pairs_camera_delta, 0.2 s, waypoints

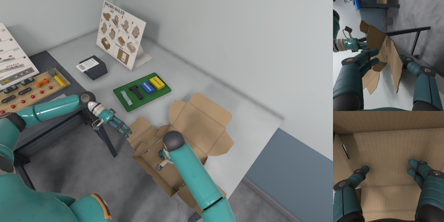R 28 227 757, 2 55 83, -71 -57 40, 88, tips 0 -53 146, 12 52 147, -12 51 146. L -183 105 805, 74 67 7, -31 24 92, 43, tips 0 31 145, 12 -29 147, -12 -29 147. Base. Camera 759, 2 -61 -80

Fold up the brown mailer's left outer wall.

R: position x=+0 y=+6 z=+7 rotation rx=+0.1 ry=-0.6 rz=+0.5 grip=+1 thumb thumb_x=+0 thumb_y=+2 thumb_z=+0 index index_x=+0 index_y=+4 index_z=+0 middle middle_x=+0 middle_y=+1 middle_z=+0 | L: position x=+28 y=+5 z=-56 rotation rx=+16.4 ry=+18.4 rz=-7.9 grip=-1 thumb thumb_x=+0 thumb_y=-1 thumb_z=+0 index index_x=+0 index_y=+0 index_z=+0 middle middle_x=+0 middle_y=+0 middle_z=+0 | base forward=+0 left=+0 turn_left=+0.0
